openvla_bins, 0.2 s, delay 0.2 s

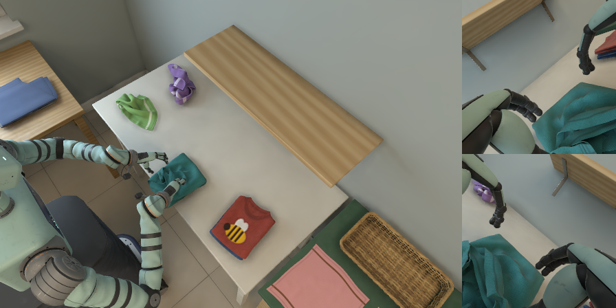R -224 142 1293, 2 19 98, 63 -76 13, 60, tips 13 3 104, 18 76 105, 3 76 105. L -302 53 1346, 34 51 79, -81 58 -3, 60, tips 12 -3 105, 17 -75 105, 3 -75 105. Base. Camera 1276, 0 -51 -86

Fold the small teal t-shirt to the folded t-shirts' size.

128 128 128 128 128 128 189 128 128 128 128 128 128 128 128 128 128 128 135 130 118 128 179 128 125 128 128 130 128 128 129 128 128 128 128
